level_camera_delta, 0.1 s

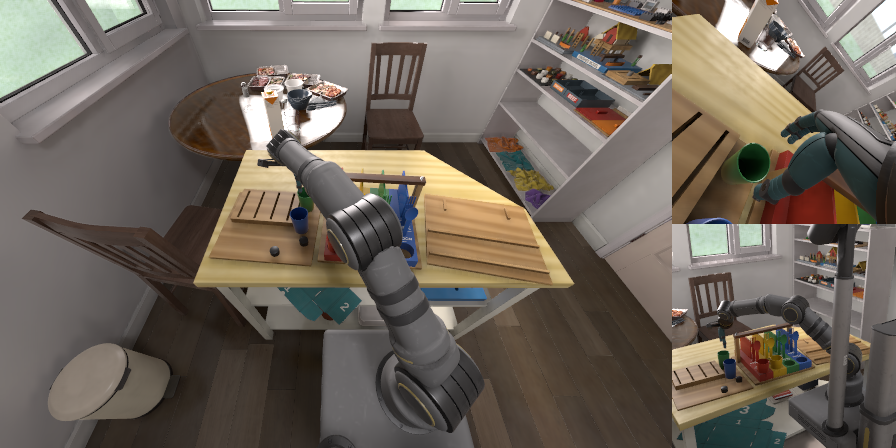R -98 505 574, 1 100 -1, 27 1 96, 68, tips 12 -1 104, 18 80 105, 3 80 105. Base. Head 0 52. Camera 644, 0 78 62, 100 0 0

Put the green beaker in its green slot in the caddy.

R497507504501499501501t500499500i500500500m500500500
